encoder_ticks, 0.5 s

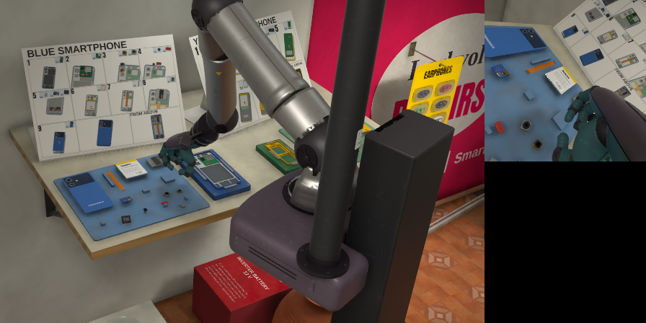R joints 4 60 -21 104 129 35 -138, 563 -117 39, 4 1 -100, 99 10 4, 9, tips 17 29 106, 18 62 107, 6 43 74, -10 40 66, -21 39 60. Torso joints 857. Base. Camera -525 971 1042, 53 -66 -53, -75 -66 7
2092,2735,1814,3226,3513,2449,473,9,17,29,106,18,62,107,6,43,74,-10,40,66,-21,39,60,857,0,0,2048

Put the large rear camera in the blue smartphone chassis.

2046,2761,1817,3256,3549,2505,396,7,17,31,107,17,63,108,6,43,75,-10,40,67,-21,39,59,857,0,0,2048
